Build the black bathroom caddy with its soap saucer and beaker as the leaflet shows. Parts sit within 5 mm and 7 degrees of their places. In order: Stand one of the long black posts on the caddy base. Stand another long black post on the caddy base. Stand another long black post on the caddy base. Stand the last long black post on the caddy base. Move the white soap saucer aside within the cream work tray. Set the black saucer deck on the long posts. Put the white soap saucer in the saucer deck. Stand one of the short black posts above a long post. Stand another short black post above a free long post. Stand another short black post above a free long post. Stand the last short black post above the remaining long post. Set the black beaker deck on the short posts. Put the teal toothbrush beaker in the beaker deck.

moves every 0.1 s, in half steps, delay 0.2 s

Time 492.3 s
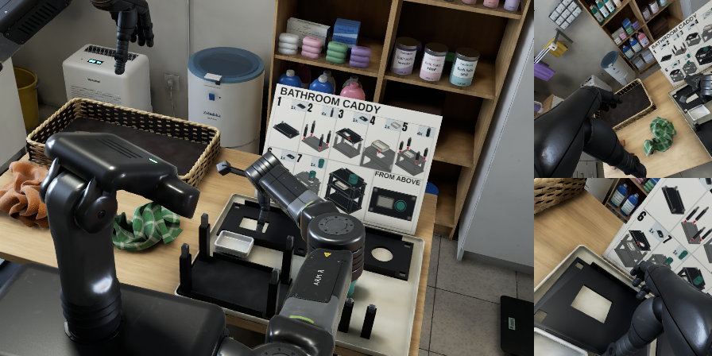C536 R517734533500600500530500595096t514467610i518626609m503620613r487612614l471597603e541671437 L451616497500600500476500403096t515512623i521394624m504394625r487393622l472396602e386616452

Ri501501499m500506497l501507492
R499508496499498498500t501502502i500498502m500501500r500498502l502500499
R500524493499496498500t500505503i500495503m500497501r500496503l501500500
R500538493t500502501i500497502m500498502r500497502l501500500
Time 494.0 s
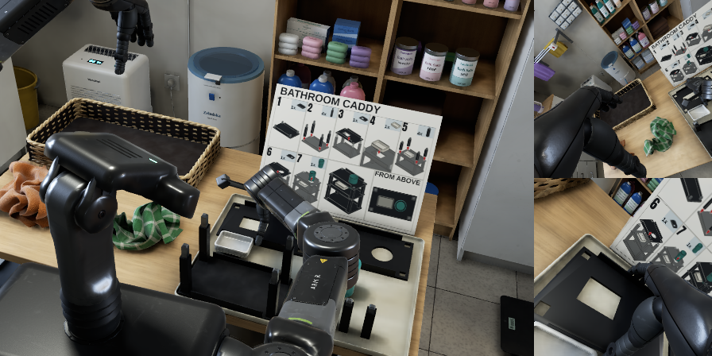C536 R517742532500600500529500596096t515473615i521618618m504617620r487616617l472611598e540676437 L451616497500600500476500403096t515512623i521394624m504394625r487393622l472396602e386616452

Rt501533510i500482506m500494500r500495502
Ri500481506m500492501
Rt500535508i500476508m500488504l499499501
Rt499535508
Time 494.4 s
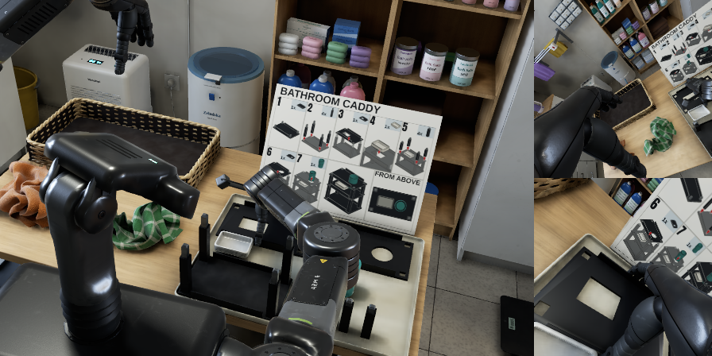C536 R517742532500600499529500596096t516476617i521617617m504617618r487617616l473607600e540676437 L451616497500600500476500403096t515512623i521394624m504394625r487393622l472396602e386616452

hold
Rr501494502
hold
R502490496
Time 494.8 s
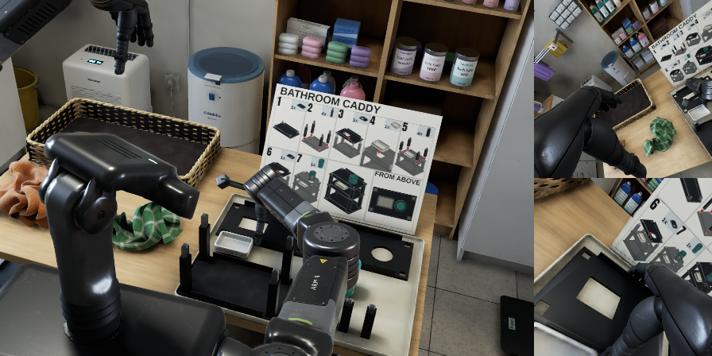C536 R517742532500600500529500596096t516477617i521617618m504617619r487617616l472606601e540676437 L451616497500600500476500403096t515512623i521394624m504394625r487393622l472396602e386616452

R502472496e506480501
R500442497t497534508e511464501
R497410500e511450501
R490390500
R482384506
